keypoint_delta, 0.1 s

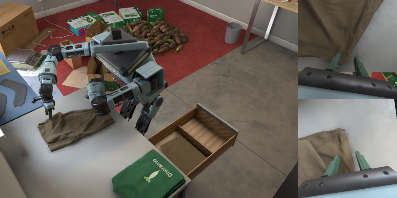R -661 1333 1269, -10 97 -20, -62 10 78, 50. L -325 1354 1392, 3 100 -4, -44 5 90, 42. Base. Camera 1558, 1 68 74, 100 -2 0

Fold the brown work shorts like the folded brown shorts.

R502513500498501501498500501 L501511498499500501499501501 B500500500
